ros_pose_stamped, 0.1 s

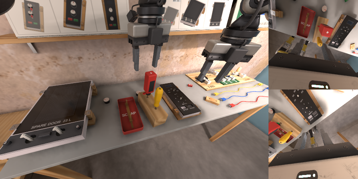R 408 -282 246, 1 0 -100, -18 -98 -1, 49. L 424 -41 289, 1 0 -100, 37 -93 1, 62. Base. Head 0 40. Camera 125 0 427, 77 0 -64, 0 -100 0
right_pose: {position: {x: 0.4084, y: -0.2817, z: 0.2458}, orientation: {x: -0.996, y: 0.088, z: -0.002, w: 0.002}}
right_gripper: {position: 0.0489}
left_pose: {position: {x: 0.4239, y: -0.0407, z: 0.2888}, orientation: {x: 0.982, y: 0.189, z: 0.005, w: 0.002}}
left_gripper: {position: 0.0619}
base: {forward: 0.0000, left: 0.0000, turn_left: 0.000}
head: {pan: 0.000, tilt: 0.700}

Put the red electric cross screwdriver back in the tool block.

right_pose: {position: {x: 0.4085, y: -0.2821, z: 0.2456}, orientation: {x: -0.996, y: 0.088, z: -0.002, w: 0.002}}
left_pose: {position: {x: 0.4198, y: -0.0386, z: 0.2882}, orientation: {x: 0.982, y: 0.190, z: 0.002, w: 0.001}}
